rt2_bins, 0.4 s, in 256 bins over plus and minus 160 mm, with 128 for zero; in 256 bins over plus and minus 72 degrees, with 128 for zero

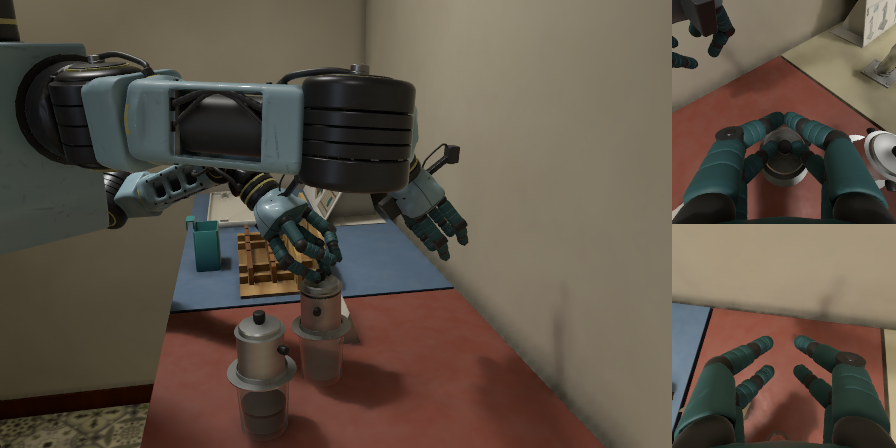R 510 -392 210, 50 -28 -82, -49 -87 0, 21, tips 18 -19 131, 19 18 131, -19 18 131, -19 -19 131. L 349 -284 193, 14 -77 -63, -98 -18 0, 0, tips 19 7 130, 19 -7 130, -19 -13 131, -19 15 131. Base. Camera -188 -780 498, 71 63 -32, 66 -75 0

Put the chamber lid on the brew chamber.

0 128 128 128 128 128 128 208 128 128 128 128 128 128 128 128 128 128 128 128 128 128 124 128 128 128 255 128 128 128 128 128 128 128 128 128 128 128 128 128 128 128
